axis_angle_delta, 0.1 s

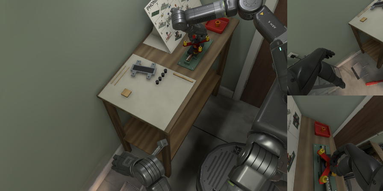R 532 -319 920, -2 -3 -100, -55 -83 4, 23, tips 15 26 124, 24 64 126, 6 64 125, -10 43 56, -22 42 51. L 396 429 987, 0 0 -100, -100 0 0, 96, tips 15 12 123, 21 -106 124, 4 -106 125, -13 -107 122, -28 -104 102. Base. Camera 114 592 1926, 38 -40 -84, -82 -57 -10

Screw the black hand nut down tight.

right position: 0.0 0.0 0.0; rotation: -0.06 0.07 1.00 1.0; gripper: 0.9; thumb: 0.1 0.5 -0.1; index: -0.1 -0.4 -0.1; middle: 0.0 -0.2 -0.1; ring: 0.0 0.0 0.0; little: 0.0 0.0 0.0
left position: 0.0 0.0 0.0; rotation: 1.00 -0.02 0.05 0.1
base: 0.0 0.0 0.0
